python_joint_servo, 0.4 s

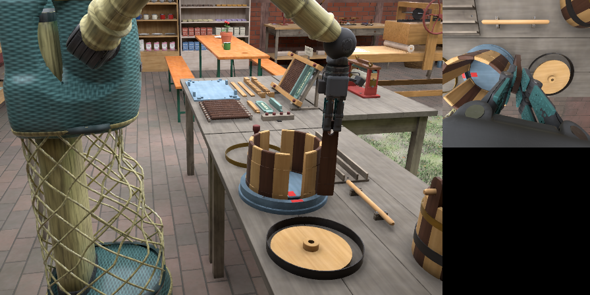R joints 139 35 7 91 -40 -52 21, 779 -489 289, 1 0 -100, -22 -98 0, 11. Torso joints 724. Base. Camera 329 -1619 666, 10 93 -36, 99 -11 1
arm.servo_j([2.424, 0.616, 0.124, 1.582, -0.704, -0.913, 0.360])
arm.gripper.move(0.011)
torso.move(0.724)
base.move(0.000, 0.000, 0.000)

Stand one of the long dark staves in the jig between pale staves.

arm.servo_j([2.556, 0.702, 0.060, 1.758, -0.827, -0.893, 0.194])
arm.gripper.move(0.000)
